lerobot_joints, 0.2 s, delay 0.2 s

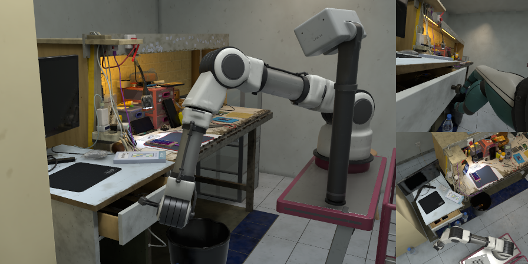R joints -47 67 12 93 113 -89 15, 722 206 -17, 54 -36 -76, 6 -89 46, 15, tips 15 26 124, 15 68 125, 6 43 74, -10 40 66. Camera 117 1158 505, 45 -86 -24, -89 -46 0
{"j1.pos": -47.5, "j2.pos": 67.5, "j3.pos": 12.0, "j4.pos": 93.2, "j5.pos": 112.9, "j6.pos": -88.6, "j7.pos": 15.2, "grip.pos": 16, "thumb_x.pos": 15.0, "thumb_y.pos": 25.5, "thumb_z.pos": 124.3, "index_x.pos": 14.6, "index_y.pos": 68.1, "index_z.pos": 125.4, "middle_x.pos": 6.3, "middle_y.pos": 43.0, "middle_z.pos": 74.3, "ring_x.pos": -9.9, "ring_y.pos": 40.4, "ring_z.pos": 66.1}

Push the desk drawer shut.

{"j1.pos": -44.6, "j2.pos": 69.5, "j3.pos": 10.0, "j4.pos": 85.7, "j5.pos": 109.5, "j6.pos": -87.7, "j7.pos": 8.5, "grip.pos": 15, "thumb_x.pos": 14.9, "thumb_y.pos": 25.7, "thumb_z.pos": 124.3, "index_x.pos": 15.3, "index_y.pos": 67.6, "index_z.pos": 125.2, "middle_x.pos": 6.1, "middle_y.pos": 43.2, "middle_z.pos": 74.6, "ring_x.pos": -9.9, "ring_y.pos": 40.4, "ring_z.pos": 65.4}
